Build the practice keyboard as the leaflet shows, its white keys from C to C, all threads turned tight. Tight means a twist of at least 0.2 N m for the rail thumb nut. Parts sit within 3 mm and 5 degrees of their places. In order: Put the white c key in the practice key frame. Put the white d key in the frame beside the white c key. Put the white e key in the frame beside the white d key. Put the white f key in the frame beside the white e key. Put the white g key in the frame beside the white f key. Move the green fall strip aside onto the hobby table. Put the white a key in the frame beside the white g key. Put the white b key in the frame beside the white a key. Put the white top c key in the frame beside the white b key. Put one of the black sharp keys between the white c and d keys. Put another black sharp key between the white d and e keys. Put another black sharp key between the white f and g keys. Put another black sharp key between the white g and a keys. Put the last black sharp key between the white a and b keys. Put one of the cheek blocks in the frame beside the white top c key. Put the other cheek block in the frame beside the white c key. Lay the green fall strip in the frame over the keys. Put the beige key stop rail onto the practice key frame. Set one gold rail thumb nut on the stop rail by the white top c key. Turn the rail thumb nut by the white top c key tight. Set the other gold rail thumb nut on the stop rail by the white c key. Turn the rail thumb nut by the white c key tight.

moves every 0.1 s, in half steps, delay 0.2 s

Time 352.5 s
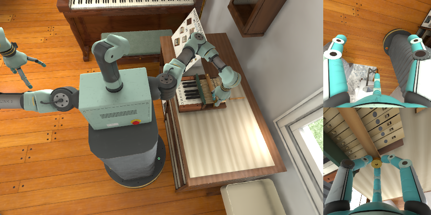C562 R601747398500600500564500423027t500478647i519510646m482511647e557678450 L337696401500600500564500577142t500582647i571459647m429459647e316667341

Rt500497500i502502500
hold
hold
Ri500501501
R500500500
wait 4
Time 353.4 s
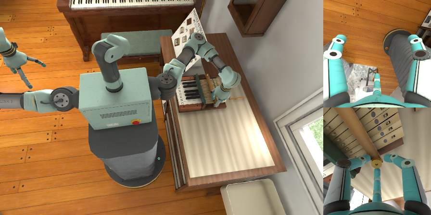C562 R601747398500600500563500422037t500473646i523513647m478513647e557678450 L337696401500600500564500577142t500582647i571459647m429459647e316667341

R501498497500456500500
R501498497500410500500e504470500
R501498497500370500500
R501498497500354500500e506448499
R499498498500348500500
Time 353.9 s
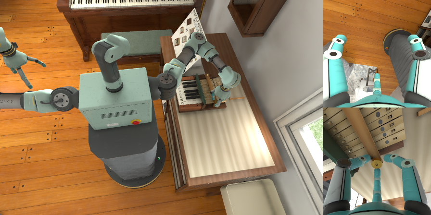C562 R601747398500600500575500434037t500473646i523514647m478513647e557677450 L337696401500600500564500577142t500582647i571459647m429459647e316667341

R499498498500346500500
R501498497498346501500e509452492
R502498499500346500500
R502498499500346500500
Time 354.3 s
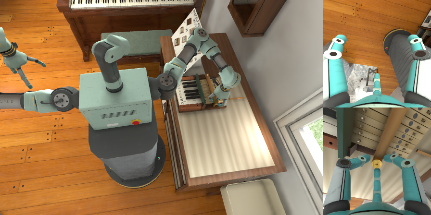C562 R601747398500600500600500507037t500473646i523514647m478513647e559669449 L337696401500600500564500577142t500582647i571459647m429459647e316667341

R502498499500346500500
R501498497499346498500e509452488
R499500498500346500500
R499498498500346500500
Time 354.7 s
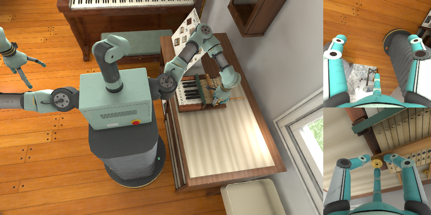C562 R601747398500600500562500578037t500473646i523514647m478513647e560662447 L337696401500600500564500577142t500582647i571459647m429459647e316667341

R499498498500346500500
R502498499500346500500
R502498499500346500500
R502498499500346500500e512456481
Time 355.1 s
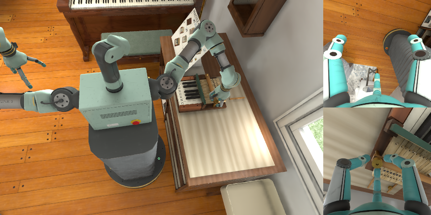C562 R601747398500600500475500597037t500473646i523514647m478513647e563653444 L337696401500600500564500577142t500582647i571459647m429459647e316667341

R499498498500346500500
R499498498500346500500
R501500497500346500500
R501498497499346498500e514458473
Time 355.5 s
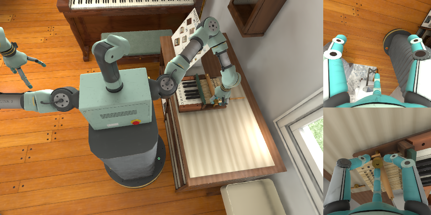C562 R601747398500600500412500547037t500473646i523514647m478513647e565647441 L337696401500600500564500577142t500582647i571459647m429459647e316667341

R501498497500346500500
R499498498500346500500
R499498498500346500500t500504500i496497500m504498500
R500498500500346500500t500511500i495497500m509495500
